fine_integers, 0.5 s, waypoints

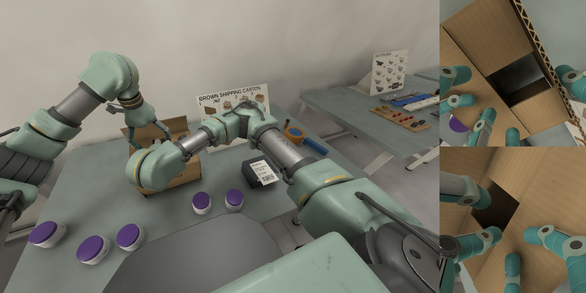R 505 38 200, 78 0 -62, -62 0 -78, 28, tips 0 -22 147, 18 11 147, -19 11 147. L 567 59 244, 17 -6 -98, 99 2 16, 96, tips 0 56 147, 48 -28 147, -49 -28 147. Base. Head -20 44. Camera 101 -29 593, 67 -25 -70, -35 -94 0
50497,3787,19983,-16867,16845,-8063,2772,0,-2178,14689,1845,1119,14666,-1941,1084,14698,56659,5905,24403,20967,21210,1153,9622,0,5614,14661,4831,-2839,14667,-4855,-2822,14694,0,0,0,-3550,7730

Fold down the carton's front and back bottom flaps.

51678,3745,18589,-17041,17041,-7888,5858,0,-2169,14690,2845,3219,14966,-3741,2980,15101,59893,7797,24287,20510,21129,1090,7706,0,5298,14658,4553,-2668,14635,-4601,-2675,14663,2,5,2,-3550,7730
